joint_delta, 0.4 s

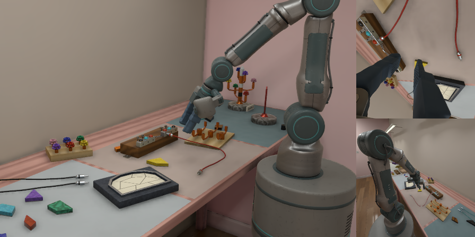R joints -23 -6 142 -4 18 -22, 398 150 122, 41 15 -90, -71 67 -21, 36. Torso joints 101. Base. Camera -300 1431 604, 48 -83 -29, -86 -51 3

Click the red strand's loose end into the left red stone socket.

R444504487544585348500 B500500500
